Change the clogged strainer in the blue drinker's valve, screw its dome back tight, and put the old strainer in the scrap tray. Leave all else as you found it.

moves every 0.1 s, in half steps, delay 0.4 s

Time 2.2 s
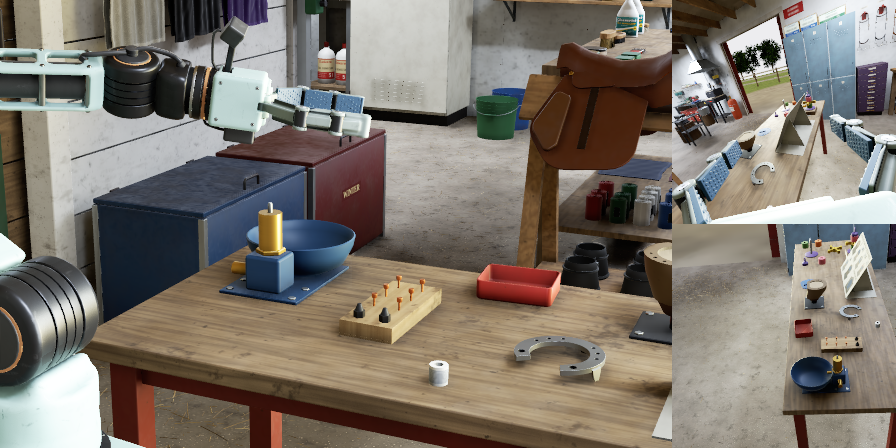C516 R510566581599515503503497400138e358556548

hold
B503502500
B510507500
B520514500
B530521500
B538527499
B542530499
B546533500
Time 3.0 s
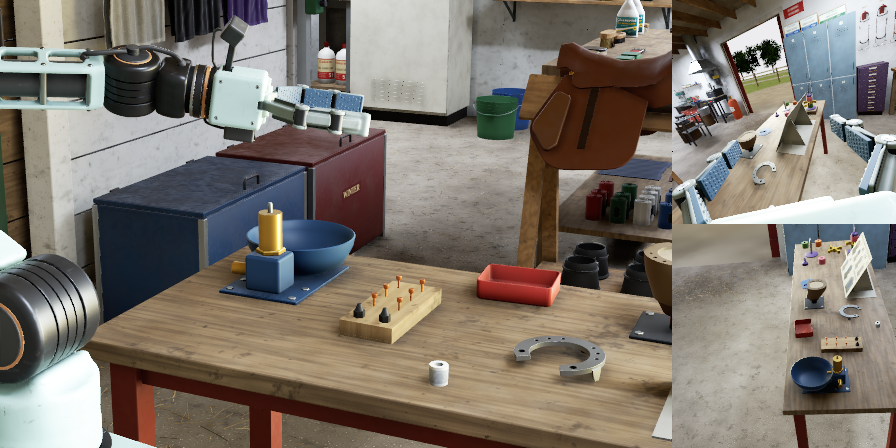C516 R510566584599515503504498400138e358556550

B547533500
B545531499
B542529499
B536525500
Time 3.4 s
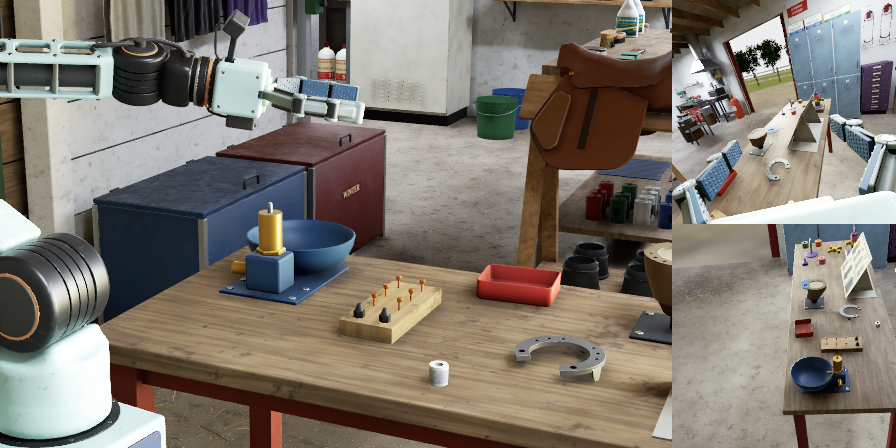C516 R508566601599515503503497400138e357556569

B527520500
B518513500
B509506500
hold
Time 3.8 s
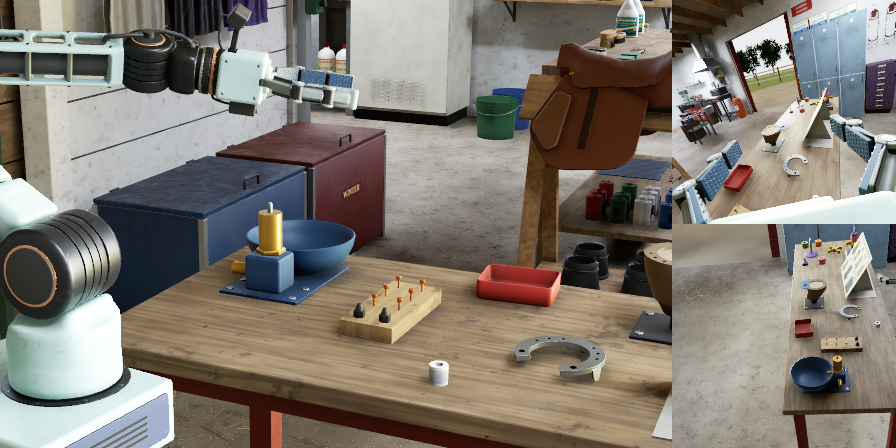C516 R507566626599515503503497400138e355556593

hold
hold
hold
R494510518501500509500
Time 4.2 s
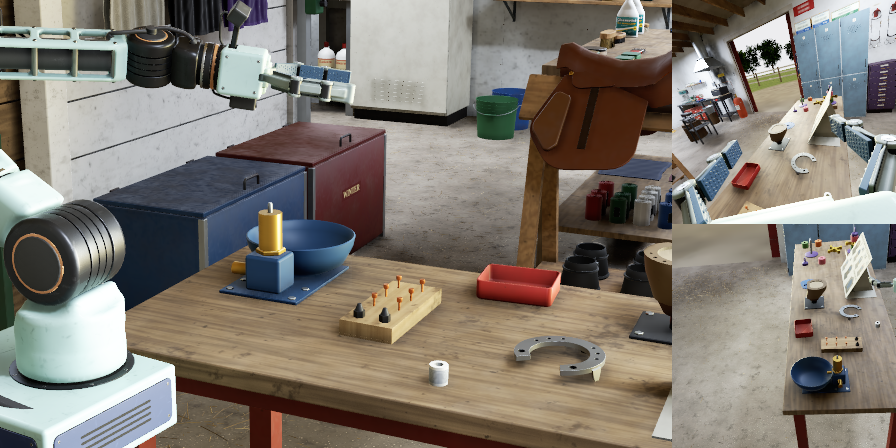C516 R506566637599514503503497400138e354556604

R489522535504502518460
R485536556505502527460
R480548571506502534460
R477554577507504538460
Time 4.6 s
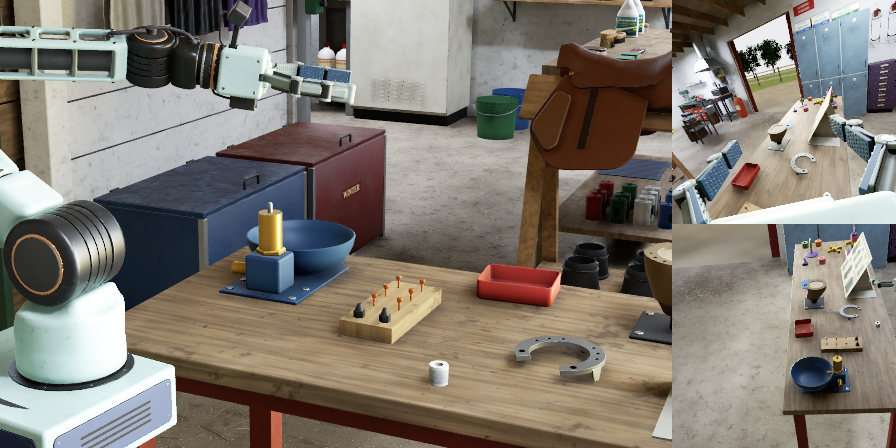C516 R506566636599515503503497400138e354556604

R475556578507504538460
R477554577507504538461
R476554576505504539500e574462525
R474552577505504539500
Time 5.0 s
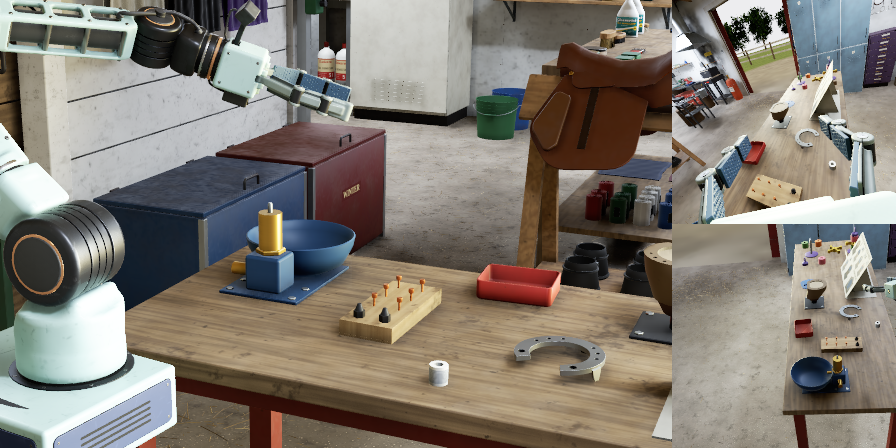C516 R502575650593536502501502400106e362545600

R471552576505504539500
R471548572507504538500
R471548572507504538500
R471548572504504537500e562508551
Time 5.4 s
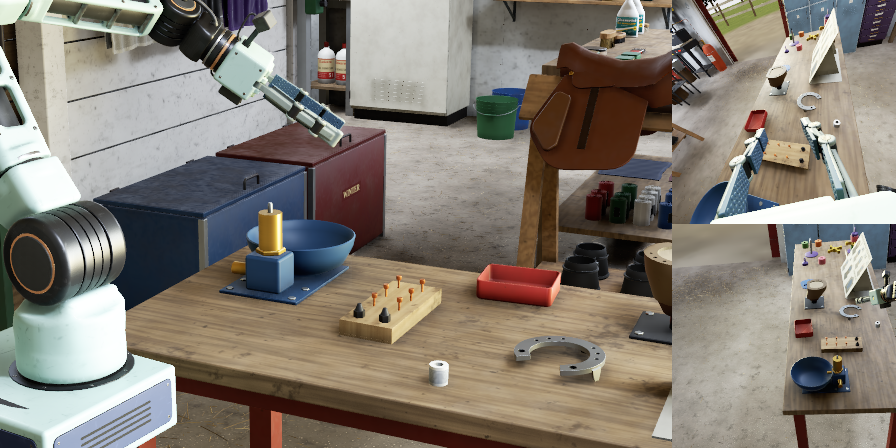C516 R496587667579561500495505400060e377535604

R470546570504504537500e558518556
R467546569504504537500e558522554
R469544568504504537500e561528554
R469546568503504540500e563534558
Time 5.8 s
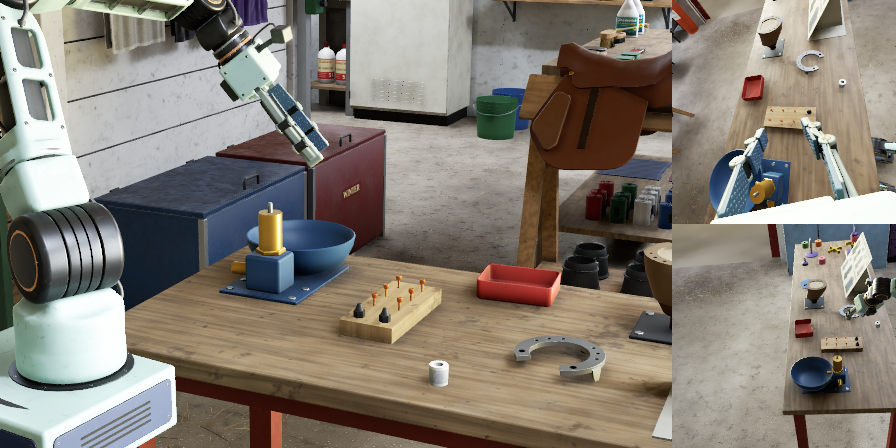C516 R489598683559581499489507401060e392532613

R468546566502504538500e565540557
R468546564504504537500e567546553
R469544561503506536500e570552549
R478536548502504529500
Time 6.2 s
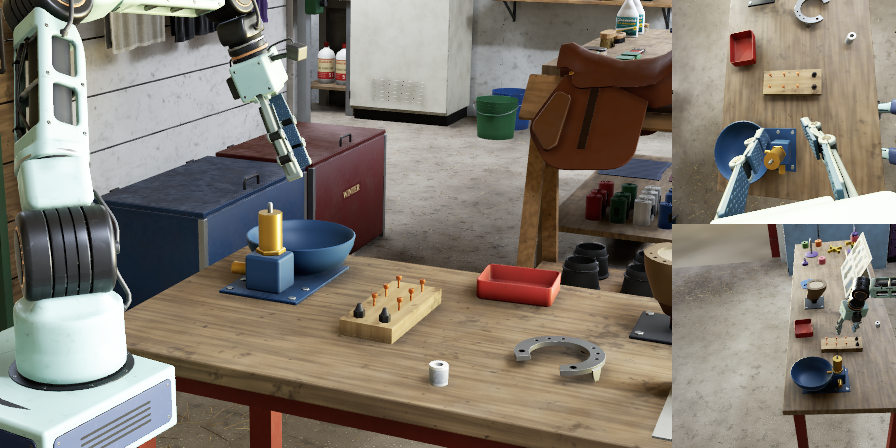C516 R482607698534594499483505402060e405537626

R486530534502510522500
R493518516503546512500
R499508505502582503500
R500500500500598500500
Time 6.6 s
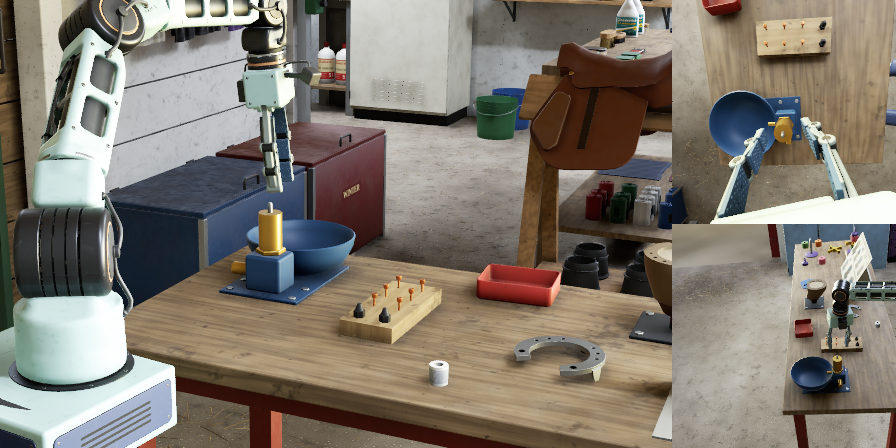C516 R475616712507600500479501402060e420548638

R500502500500602500500e486512511
R500502500500602500500
R500500500500602500500
R502500499501600502500e491514508
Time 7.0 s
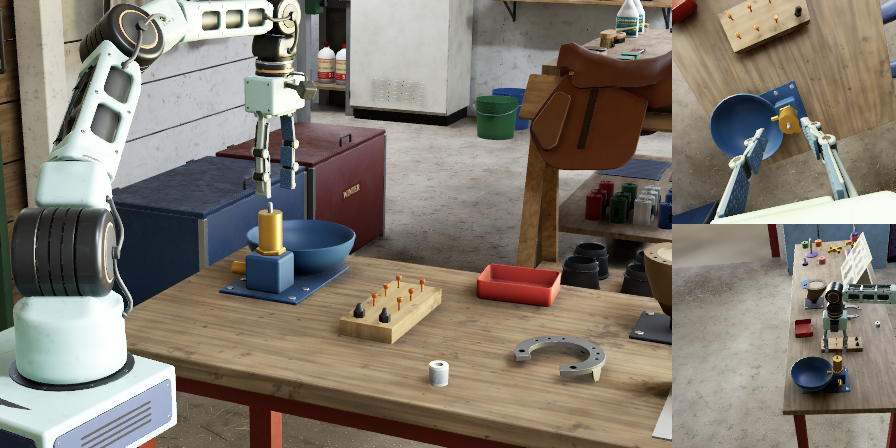C516 R473619715500600500440500420060e426553642

R500500500501602502500
R500500500500602500500
R500500500500602500500
R500502500500602500500e493514511
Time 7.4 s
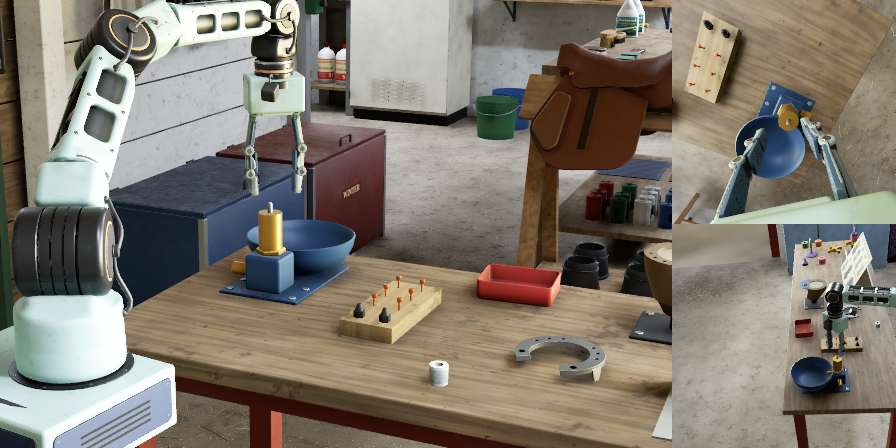C516 R473619715500600500401500484060e423555643

R500500500499602503500
R500500500501602502500
R502500499500600500500e492512507
R500500500500602500500
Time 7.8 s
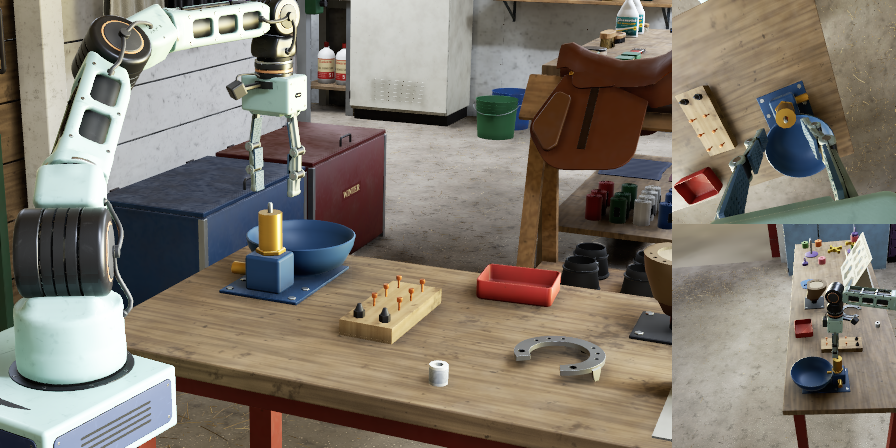C516 R473619715500600500418500558060e421558645

R501502502500604500500
R500500500501602502500e495514508
R500500500501602502500
R500502500500602500500
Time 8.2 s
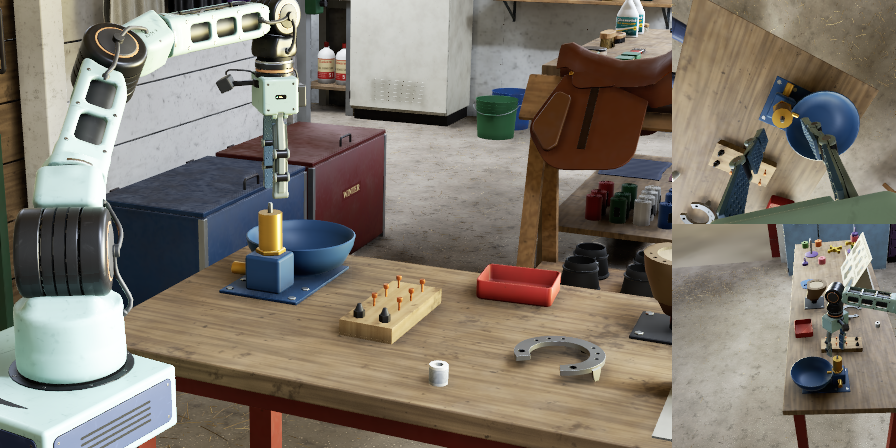C516 R474619715500600500472500596060e420560646

R500500500500602500500
R500500500501602502500e497512507
R500500500501602502500
R500500500498602501500
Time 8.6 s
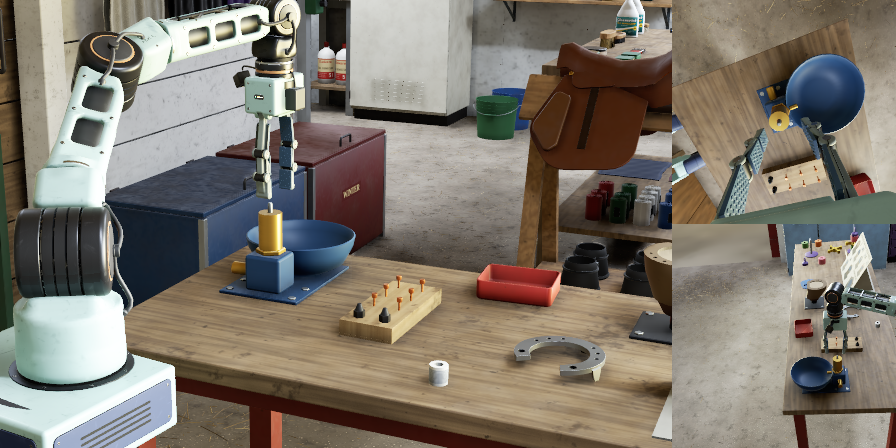C516 R474619715500600500556500583060e419563648

R500500500500594500500e497512507
R500502500500558500500
hold
R500498500500502500500
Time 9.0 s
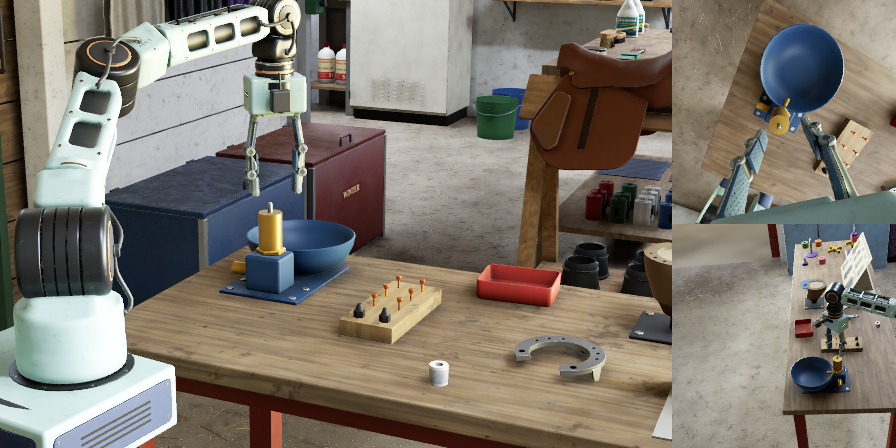C516 R474619715500600500596500530060e418565649

hold
R500502500
R496520498
R492540498
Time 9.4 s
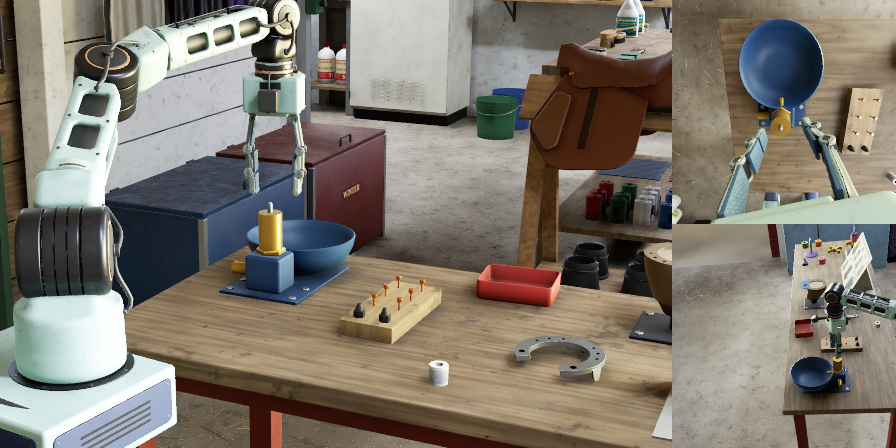C516 R473619715500600500599500484060e418567650

R489554497
R491560496
R493552497
R497538499e487518506
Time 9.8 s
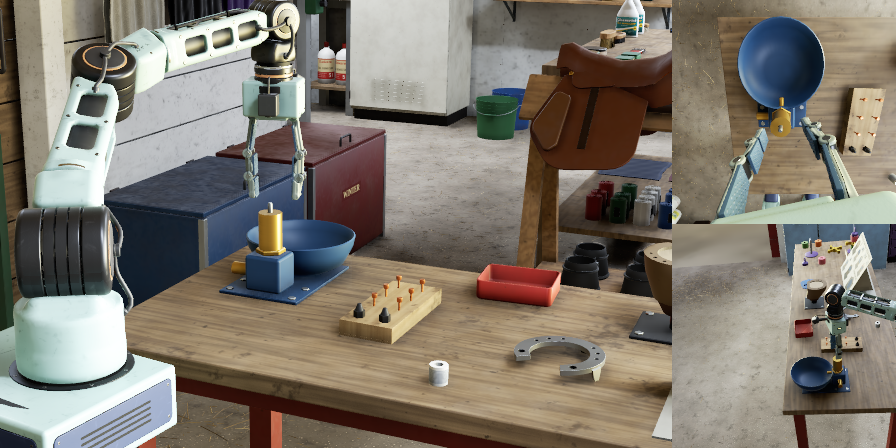C516 R473622715500600500599500484060e417567650

R500520500e494514506
hold
hold
R500500500500502500469
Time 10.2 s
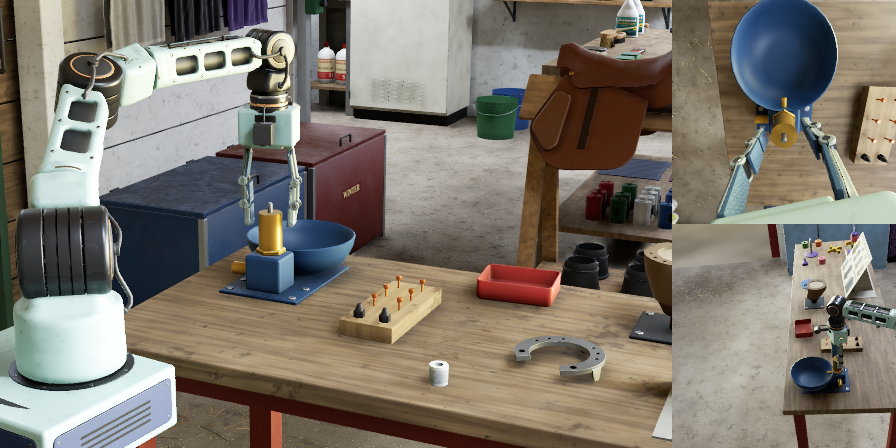C516 R471634714500600500599500485060e411571651

hold
hold
hold
hold
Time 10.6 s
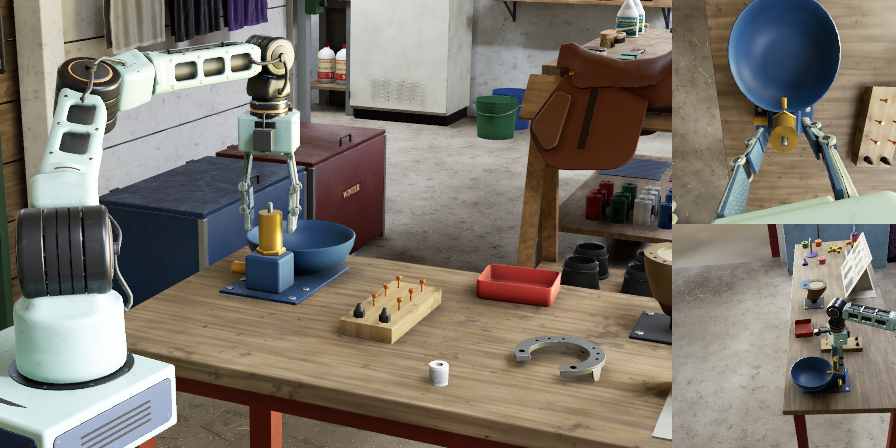C516 R471635714500600500599500485060e410573652

hold
hold
hold
R500500500500454500500
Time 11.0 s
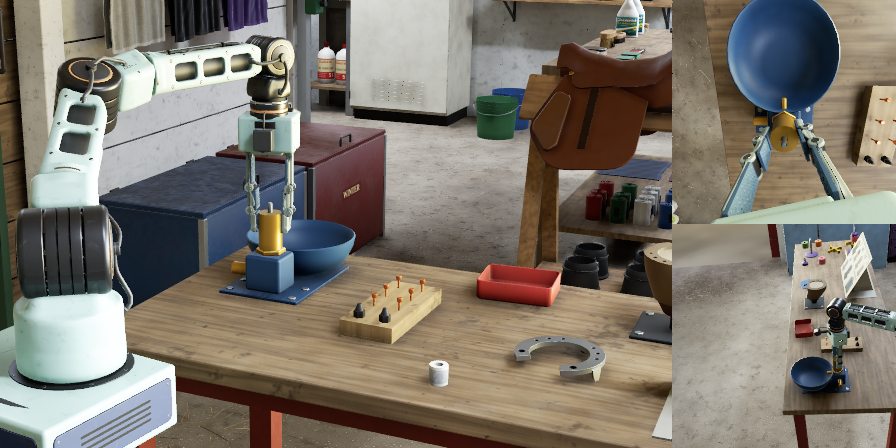C516 R471635714500600500599500484039e410573652

R500500500500408500500
R500498500500392500500e504488495
R500498500500392500500
R500498500500392500500
R500498500500394500500e506486494
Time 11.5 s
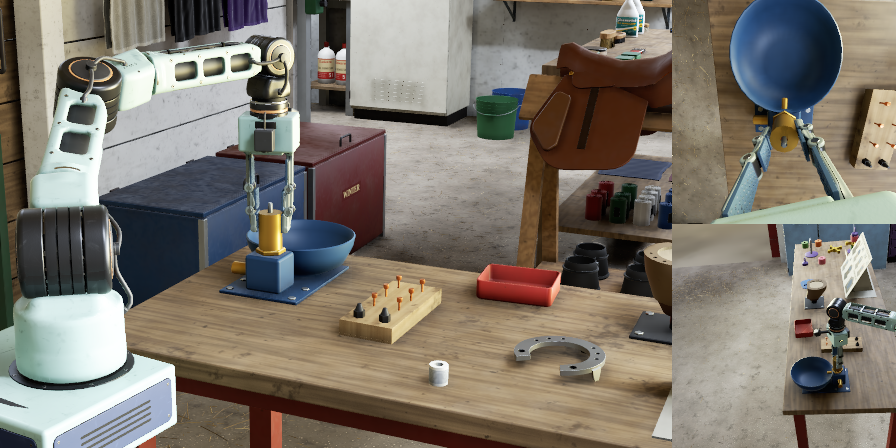C516 R471635714500600500600500496039e411572651

R500498500500392500500
R501498502500392500500
R501498502502392499500e506486494
R501498502502392499500
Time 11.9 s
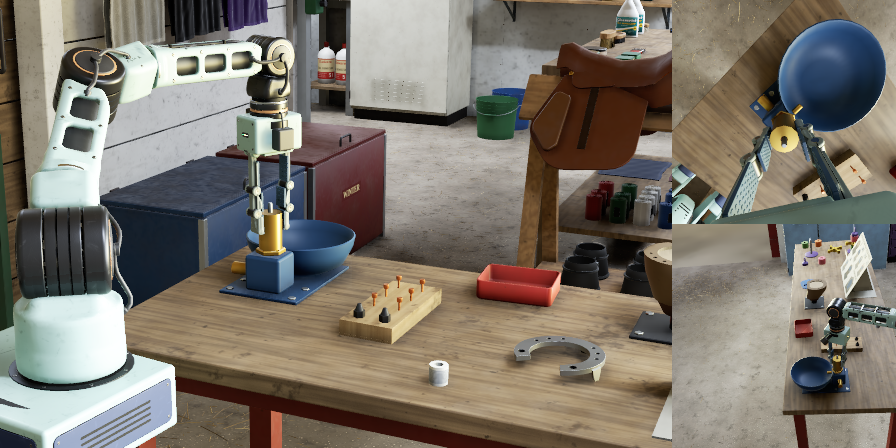C516 R471635714500600500571500570039e412568650

R501498502502392499500
R501498502502394499500
R501498502502392499500e506486494
R501498502502394499500
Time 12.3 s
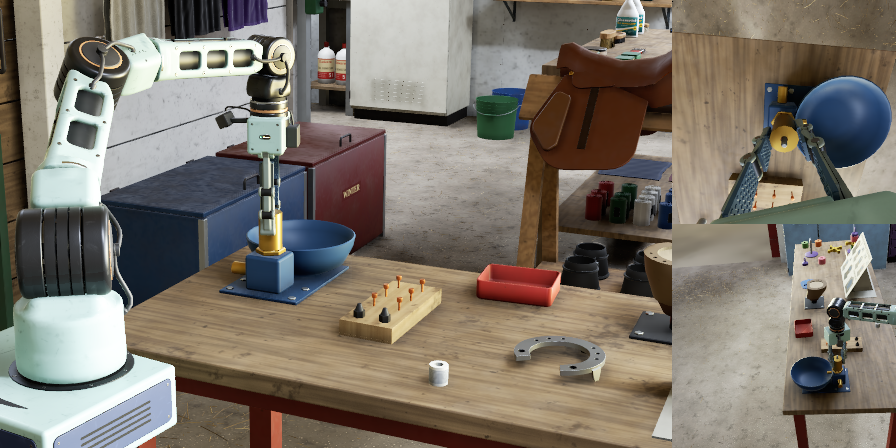C516 R471635714500600500497500600039e413565649

R501498502502392499500
R499498503500392500500
R499498503500392500500e512488493
R499498503502392499500
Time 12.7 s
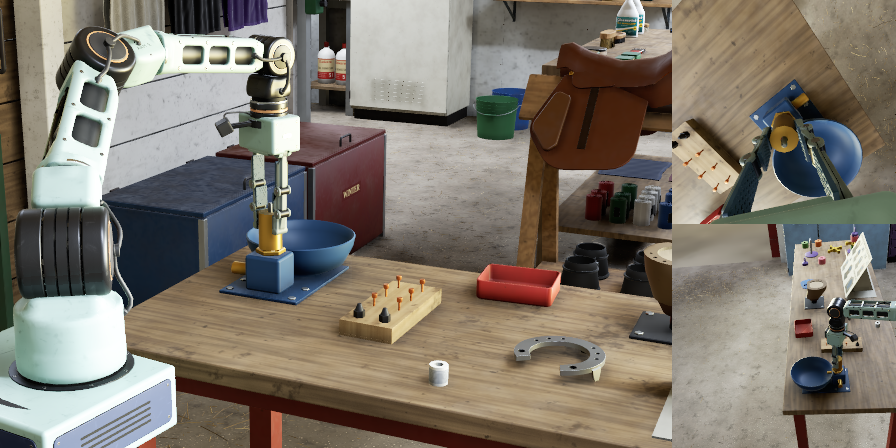C516 R471635714500600500425500567039e415562647

R499498503502392499500
R499498503502392499500
R499498503502394499500e511486491
R499498503502392499500
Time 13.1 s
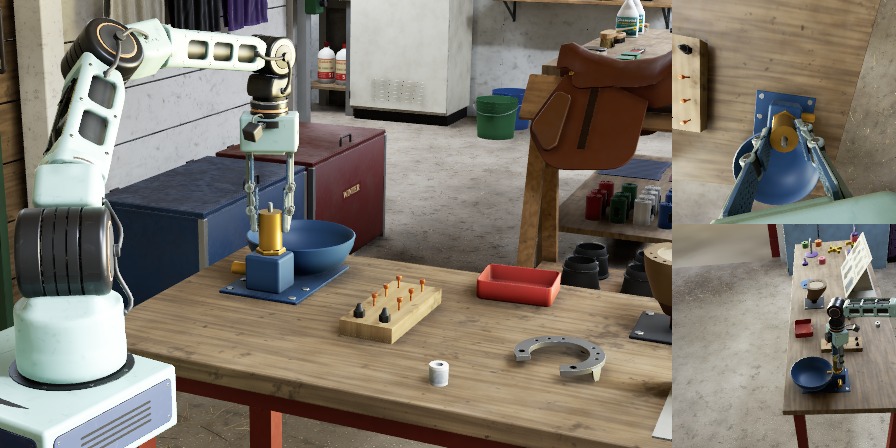C516 R471635714500600499400500491039e418558645

R499498503502392499500
R498498501502392499500e513486490
R498498501502394499500
R498498501502394499500
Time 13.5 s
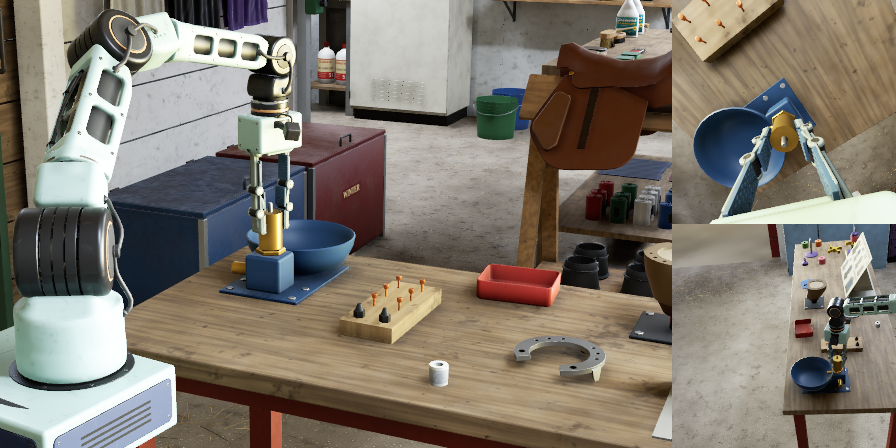C516 R471635714500600499430499428039e421555643

R498498501501392502500
R498498501501400502500e515490493
R498498501500438500500
R498498501500476500500
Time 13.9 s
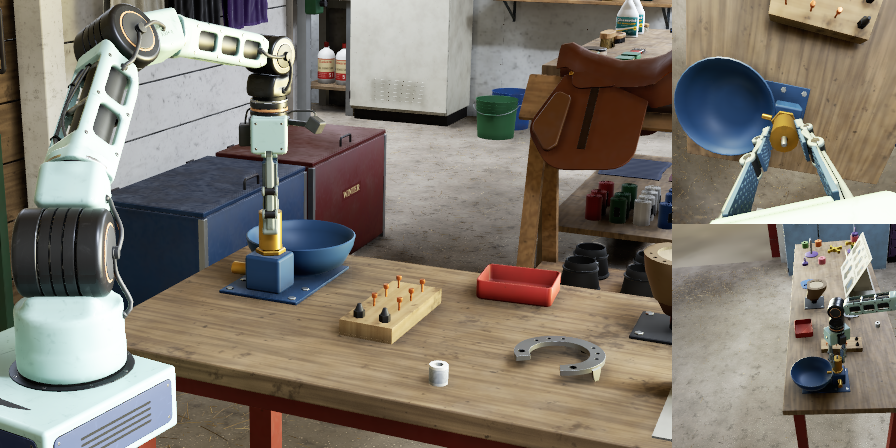C516 R471635714500600499514499401039e424553641

hold
hold
R500498500500502500511
hold
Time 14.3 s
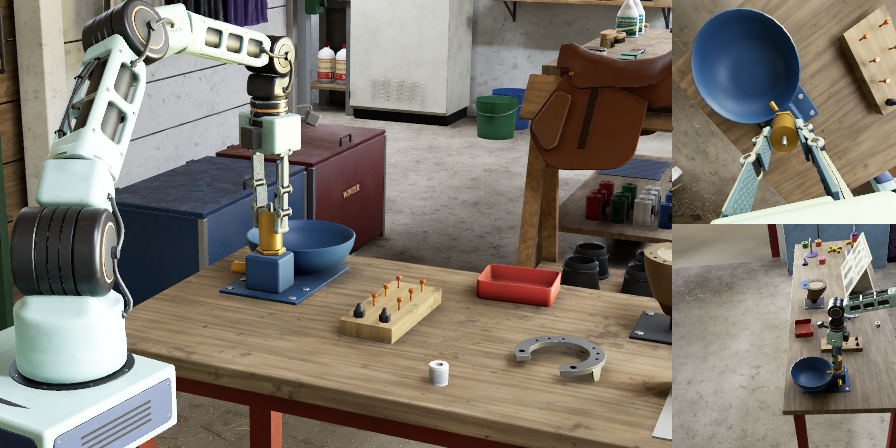C516 R471635714500600499571499430039e427551640

hold
hold
R500502500500508500500
R500500500501546502500
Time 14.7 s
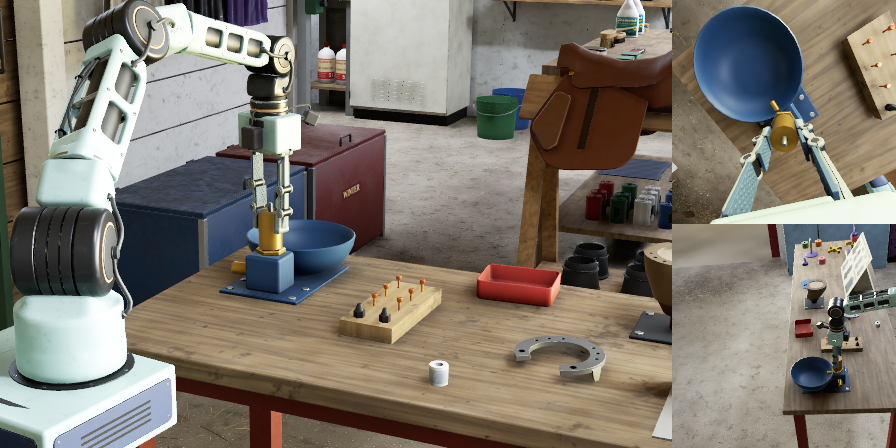C516 R471635714500600500574500433040e428550640

R500500500501586502500
R499500498500604500500
R499502498500608500500e478512511
R500502500500608500500
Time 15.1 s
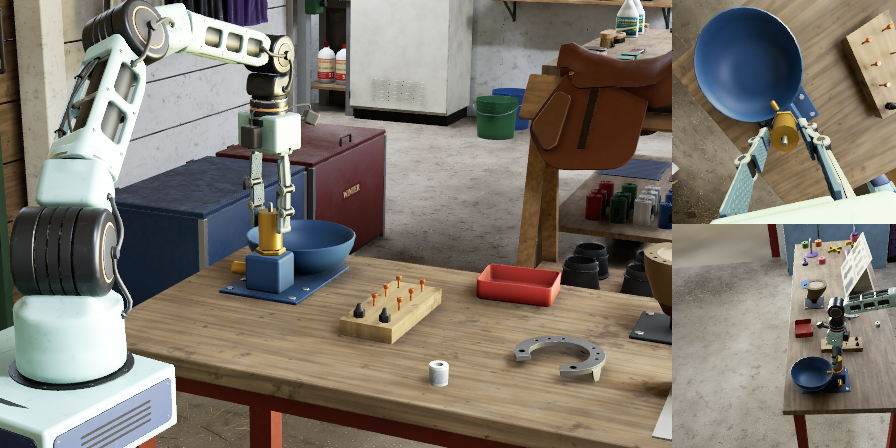C516 R471635714500600500574500432050e428550640

R500500500498606501500
R500500500499606503500e483516510
R500502500501606502500
R500500500500606500500
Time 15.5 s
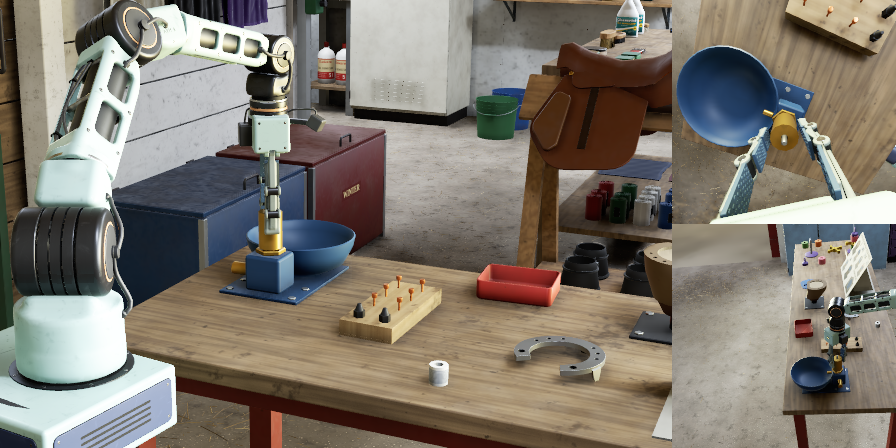C516 R471635714500600500508500400050e424552641

R500500500498608501500e485518509
R500500500498608501500
R500500500500608500500
R500500500500608500500e485516509
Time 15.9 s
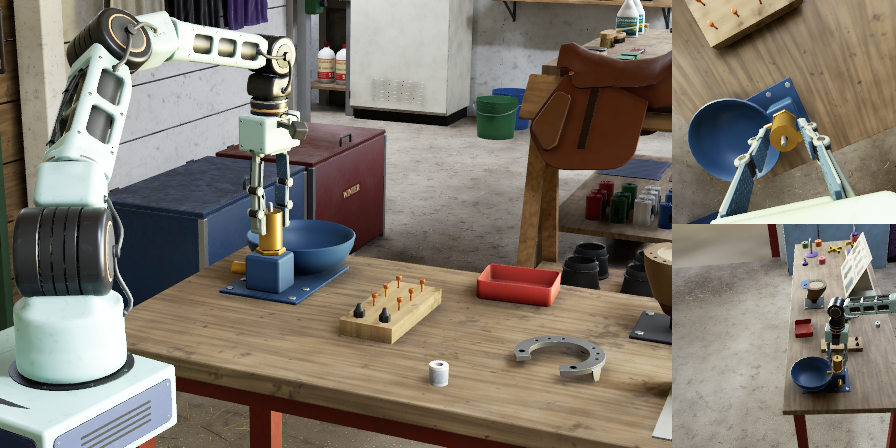C516 R471635714500600500434500425050e421555643

R500500500501606502500
R500502500501606502500
R500500500500606500500e489520509
R500500500498608501500
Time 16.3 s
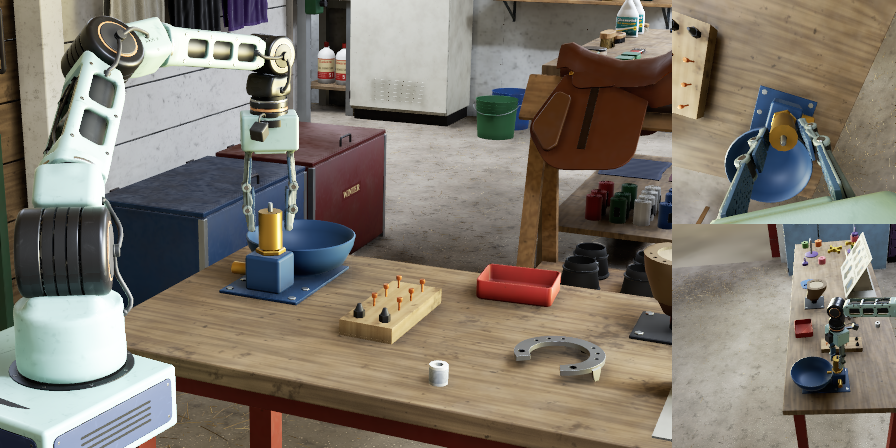C516 R471635714500600500400500497050e418558645

R500502500500608500500
R502500499500608500500e489516509
R500500500501608502500
R501502502501608502500e491518508
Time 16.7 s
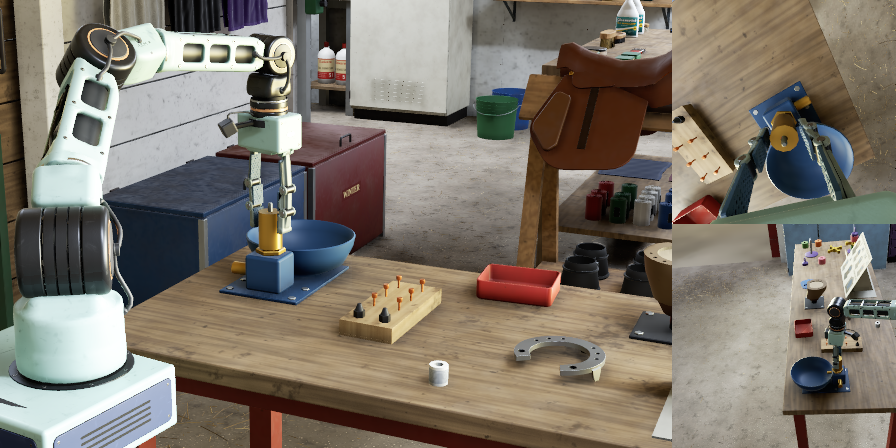C516 R471635714500600500428500570050e415562647

R502500499500600500500
R498500501500560500500
R498500501500522500500
hold
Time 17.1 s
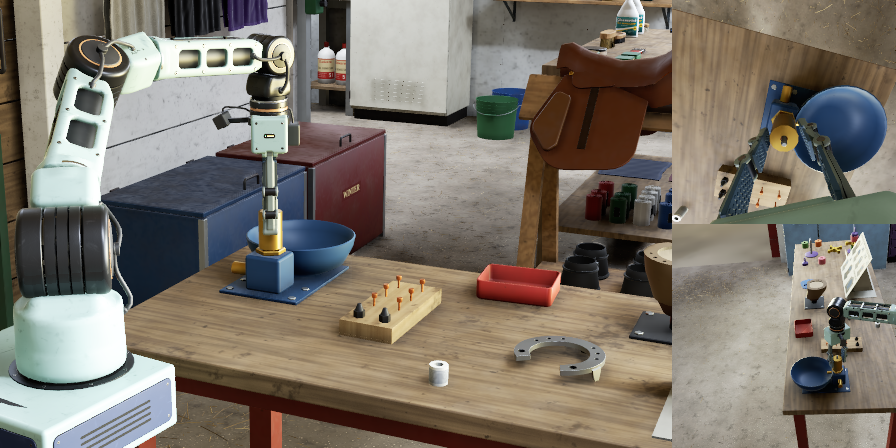C516 R471635714500600500502500600050e413565649

R502500499500498500479
hold
R500500500500500500500
hold
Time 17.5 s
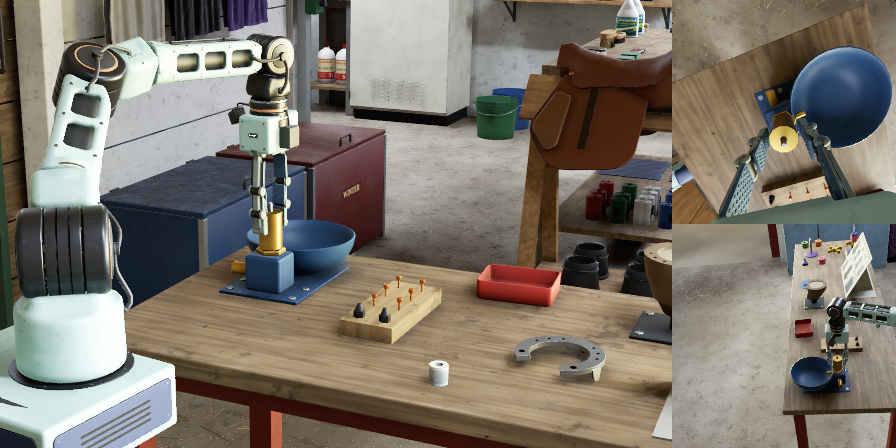C516 R471635714500600500549500587050e412567650

hold
hold
R500500500500492500500
R500500500500454500500
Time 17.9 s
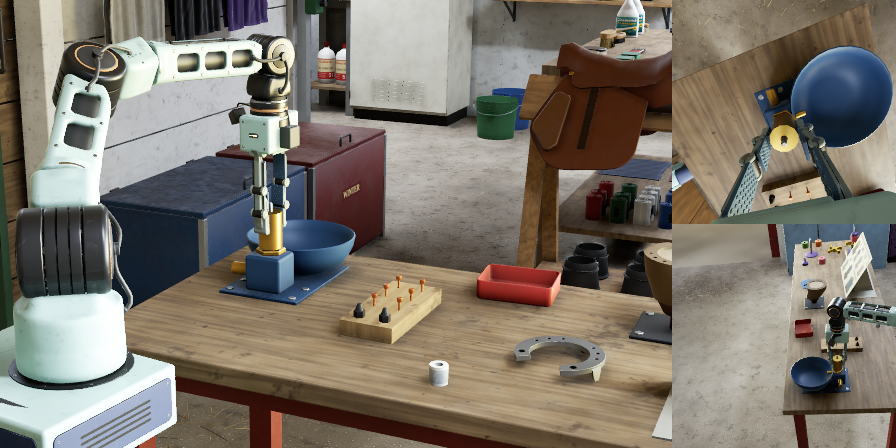C516 R471635714500600500548500588040e412567649

R500500500500414500500e505492497
R500500500500398500500
R500500500500394500500
R500500500500392500500e509486492
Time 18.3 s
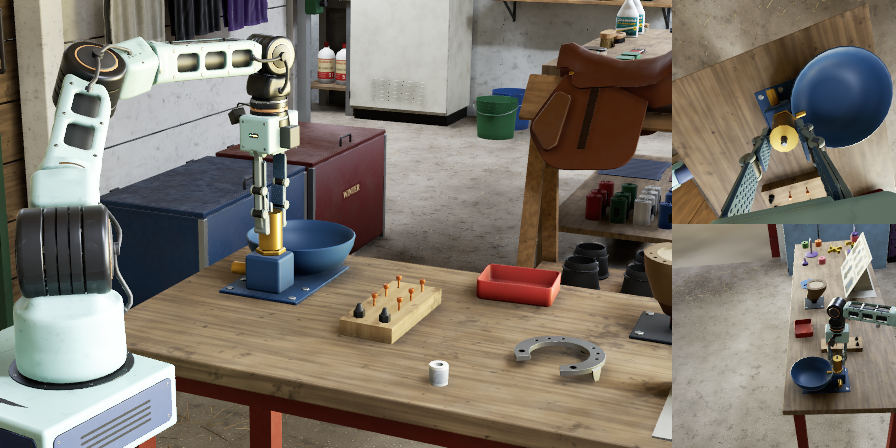C516 R471635714500600500546500589040e412567649

R500500500500392500500
R500500500500392500500
R500500500501392497500e506484494
R500500500501394497500
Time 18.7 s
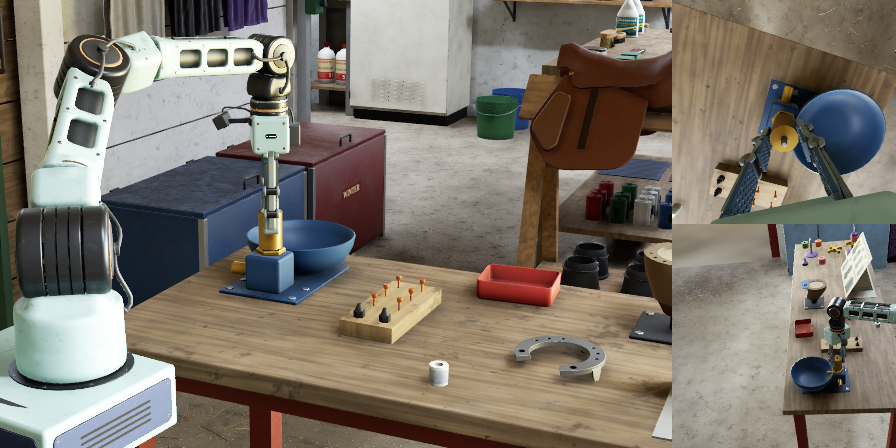C516 R471635714500600500477500597040e414564648

R501500502499394498500
R501500502499390498500e515486493
R500500500500394500500
R500500500502392499500
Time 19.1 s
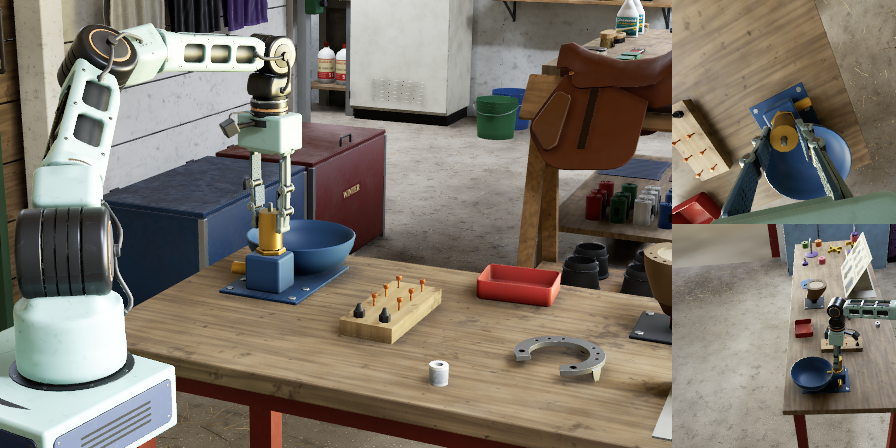C516 R471635714500600500413500550040e416561646

R500500500502392499500e511486491
R501500502502392499500
R501500502501394497500
R500500500501394497500e511486491
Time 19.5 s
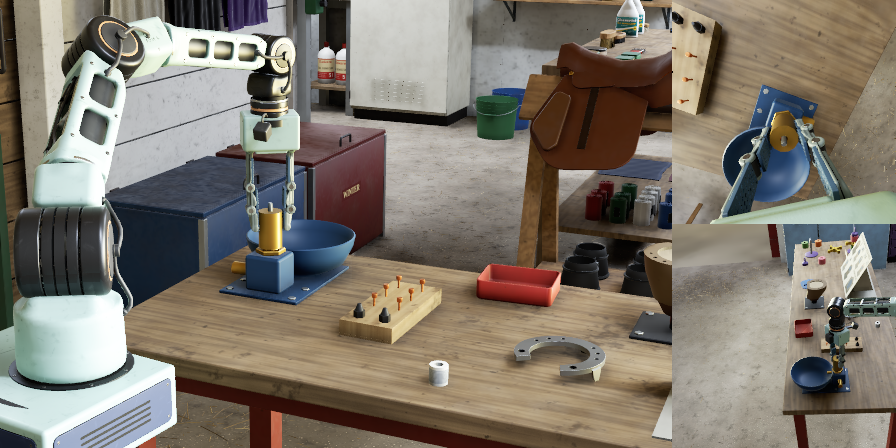C516 R471635714500600500404500471040e419557645

R500500500502392499500
R500500500502392499500
R501500502502392499500e514486492
R501500502502394499500
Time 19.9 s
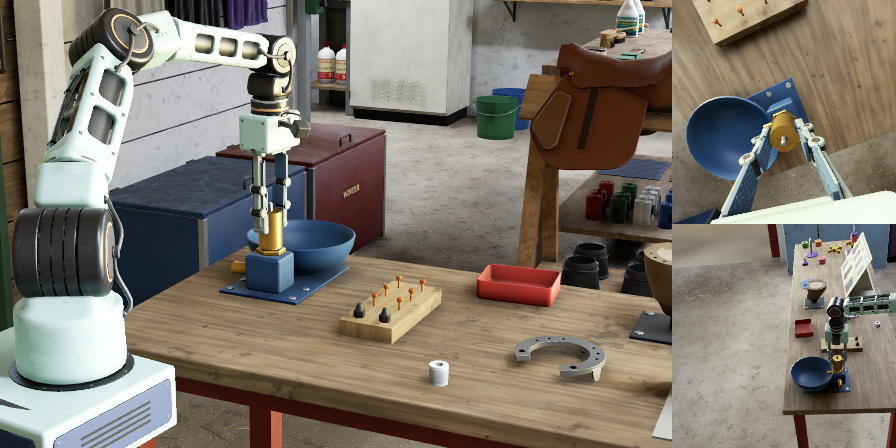C516 R471635714500600499455499411040e422554643

R501500502502400499500
R501500502500438500500
R501500502500476500500
hold
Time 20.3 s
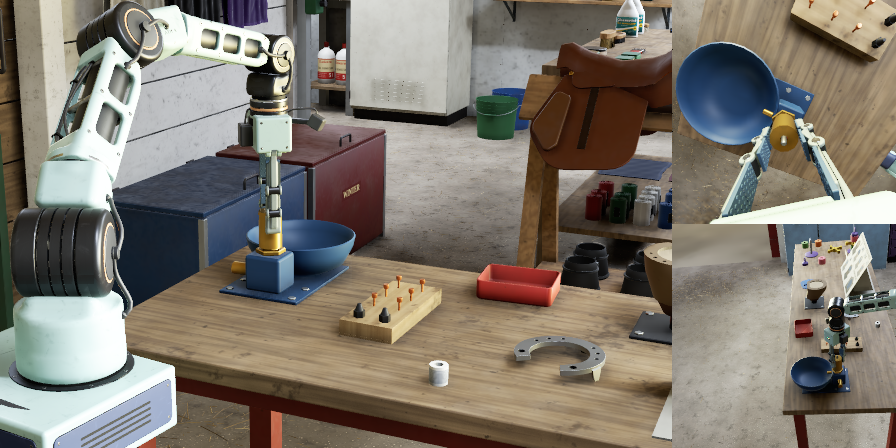C516 R471635714500600499524499403040e426552641

hold
R501500502500502500510
hold
hold
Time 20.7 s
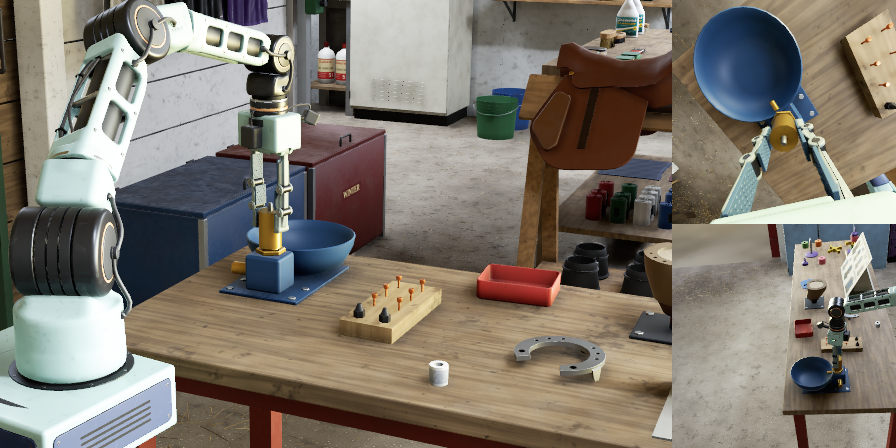C516 R471635714500600500574500433040e428550639

hold
R499500498501508502500
R499500498501546502500e486504504
R500500500500586500500
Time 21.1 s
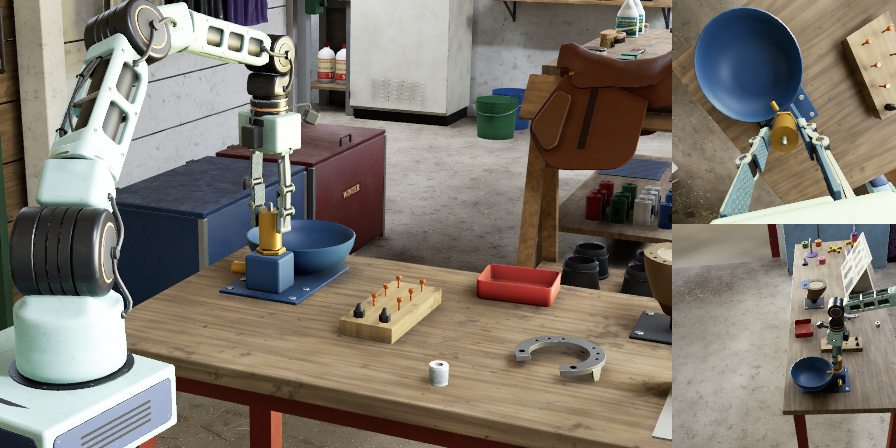C516 R471635714500600500574500433048e428550639

R498502501500602500500
R500500500500606500500
R502500499500606500500e481516511
R498500501500610500500
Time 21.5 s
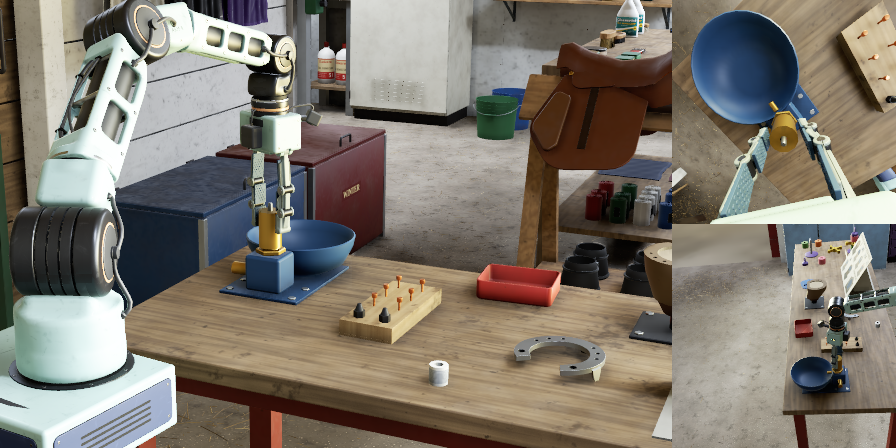C516 R471635714500600500563500422050e427550640

R498500501499610503500
R502500499499608503500e486516511
R502502499500608500500
R498500501500606500500
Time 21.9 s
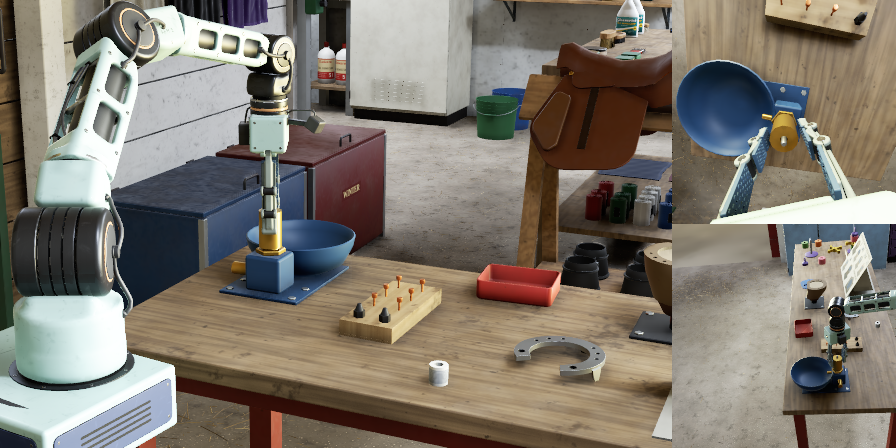C516 R471635714500600500490500401050e423553641

R500500500500606500500e487516510
R500500500501608502500
R498502501501608502500e486518511
R500500500498606501500
